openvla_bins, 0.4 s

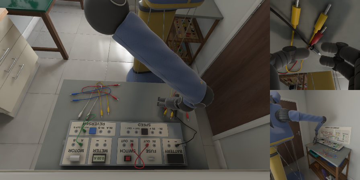R 205 86 860, -9 11 99, -98 -17 -7, 20, tips 0 -22 159, 15 20 160, -15 20 160. Base. Camera 793, 8 -51 -86

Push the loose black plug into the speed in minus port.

128 126 133 127 123 124 34 128 128 128 128 128 128 128 128 128 128 128 128
